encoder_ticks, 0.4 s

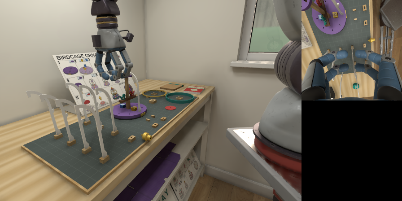R joints 25 18 110 -4 53 -159, 730 -219 998, -4 -4 -100, -72 70 0, 14, tips 18 -15 131, 18 15 131, -18 15 131, -18 -15 131. Torso joints 378. Base. Camera 641 311 1105, -4 -94 -33, -100 5 -2
2335,2255,3296,2005,2653,242,14,18,-15,131,18,15,131,-18,15,131,-18,-15,131,378,0,0,2048

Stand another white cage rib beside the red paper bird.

2318,2256,3292,2008,2649,167,15,19,-15,131,18,15,131,-18,15,130,-18,-15,131,378,0,0,2048
